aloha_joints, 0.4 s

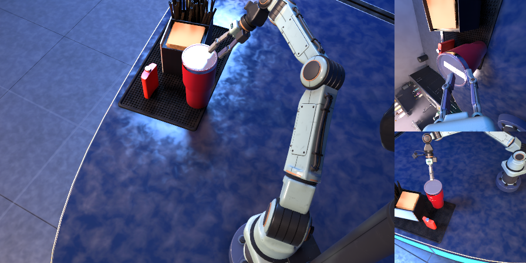R joints 127 56 42 59 -6 70 10, -36 -514 1284, 56 -15 -81, -78 21 -58, 24. Camera 245 156 2028, -17 -50 -85, -96 29 2
[2.213, 0.973, 0.735, 1.033, -0.100, 1.223, 0.167, 0.26]

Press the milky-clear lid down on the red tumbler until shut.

[2.112, 0.913, 0.615, 0.987, -0.048, 1.280, 0.157, 0.26]
